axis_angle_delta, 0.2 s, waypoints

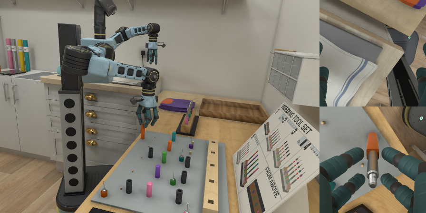R 272 -399 85, 0 0 -100, -47 88 0, 19, tips 19 -17 131, 19 18 131, -19 18 131, -19 -18 131. L 393 224 299, 0 0 -100, 0 -100 0, 112, tips 19 66 131, 19 -66 131, -19 -66 131, -19 66 131. Base. Camera 106 -1357 466, 22 93 -29, 98 -21 6

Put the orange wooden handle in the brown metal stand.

right position: 0.0 0.0 -0.7; rotation: -0.23 -0.97 0.09 0.3; gripper: 1.1; thumb: 0.0 0.5 0.0; index: 0.0 -0.5 0.0; middle: 0.0 -0.4 0.0; ring: 0.0 0.4 0.0
left position: 0.0 0.0 0.0
base: 0.0 0.0 0.0
